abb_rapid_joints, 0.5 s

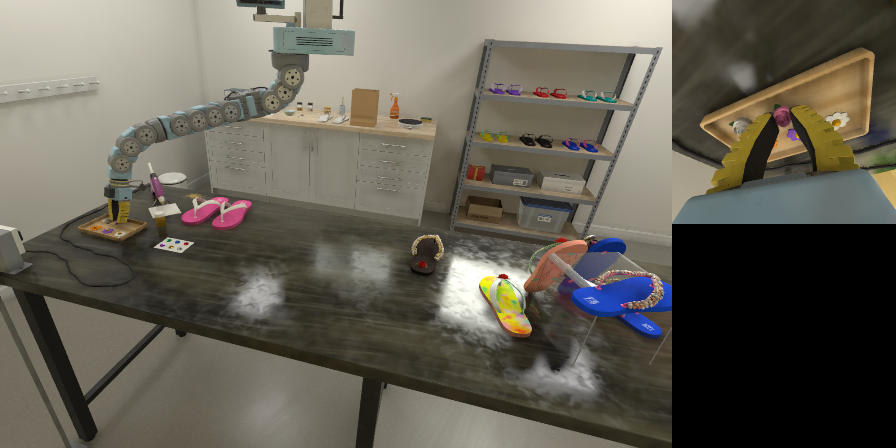R joints -4 26 -13 0 1 -22 -23, 781 338 923, 16 21 -96, -79 61 0, 17. Torso joints 344. Base. Camera 182 1690 1589, -15 -87 -46, -99 15 4
MoveAbsJ [-4.0,26.3,-13.3,0.2,0.9,-22.2,-23.1], vmax, fine, tool0;
g_MoveTo 16.7;
Set_torso [343.7];
Set_base [0.0,0.0,0.0];

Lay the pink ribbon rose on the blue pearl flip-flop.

MoveAbsJ [9.4,29.6,-22.9,-0.5,3.0,-23.8,-14.8], vmax, fine, tool0;
g_MoveTo 12.8;
Set_torso [342.7];
